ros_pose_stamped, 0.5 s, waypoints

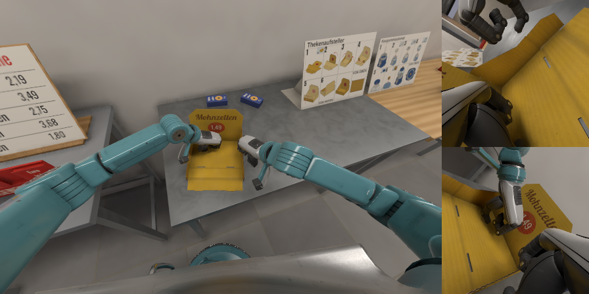R 451 -130 52, 26 -2 -97, 87 45 22, 7, tips 16 19 106, 21 42 63, 5 40 64. L 530 -16 -1, 22 -2 -97, -20 98 -6, 5, tips 14 -21 105, 20 -42 64, 6 -40 64. Base. Camera 162 -8 500, 60 -7 -80, -12 -99 0
right_pose: {position: {x: 0.4510, y: -0.1305, z: 0.0517}, orientation: {x: 0.521, y: 0.844, z: 0.060, w: 0.114}}
right_gripper: {position: 0.0065}
right_thumb: {thumb_x: 0.0160, thumb_y: 0.0195, thumb_z: 0.1064}
right_index: {index_x: 0.0206, index_y: 0.0416, index_z: 0.0635}
right_middle: {middle_x: 0.0054, middle_y: 0.0404, middle_z: 0.0642}
left_pose: {position: {x: 0.5304, y: -0.0164, z: -0.0010}, orientation: {x: -0.102, y: 0.988, z: -0.020, w: 0.111}}
left_gripper: {position: 0.0051}
left_thumb: {thumb_x: 0.0145, thumb_y: -0.0209, thumb_z: 0.1055}
left_index: {index_x: 0.0203, index_y: -0.0421, index_z: 0.0639}
left_middle: {middle_x: 0.0058, middle_y: -0.0400, middle_z: 0.0643}
base: {forward: 0.0000, left: 0.0000, turn_left: 0.000}

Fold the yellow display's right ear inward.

right_pose: {position: {x: 0.4201, y: -0.1046, z: 0.0257}, orientation: {x: 0.639, y: 0.753, z: 0.062, w: 0.147}}
right_gripper: {position: 0.0061}
right_thumb: {thumb_x: 0.0165, thumb_y: 0.0197, thumb_z: 0.1059}
right_index: {index_x: 0.0203, index_y: 0.0412, index_z: 0.0636}
right_middle: {middle_x: 0.0054, middle_y: 0.0404, middle_z: 0.0641}
left_pose: {position: {x: 0.5304, y: -0.0159, z: -0.0130}, orientation: {x: -0.102, y: 0.989, z: -0.024, w: 0.107}}
left_gripper: {position: 0.0059}
left_thumb: {thumb_x: 0.0158, thumb_y: -0.0195, thumb_z: 0.1067}
left_index: {index_x: 0.0202, index_y: -0.0413, index_z: 0.0640}
left_middle: {middle_x: 0.0058, middle_y: -0.0400, middle_z: 0.0642}
base: {forward: 0.0000, left: -0.0001, turn_left: 0.000}
